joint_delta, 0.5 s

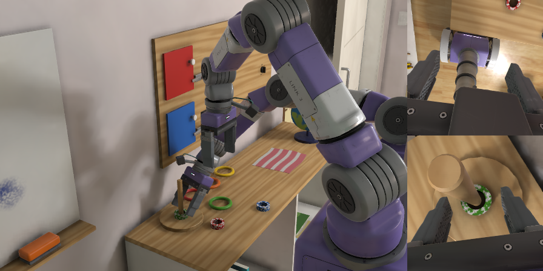R joints 7 78 -3 60 32 36 75, 617 -69 45, 20 55 -81, 94 -34 0, 68. L joints -29 34 -4 102 -19 54 38, 430 13 302, 0 0 -100, 0 -100 0, 94. Torso joints 388. Camera -126 910 782, 52 -77 -37, -83 -55 -2

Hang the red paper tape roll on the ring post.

R546361519684461526379500 L501500500500500500499500
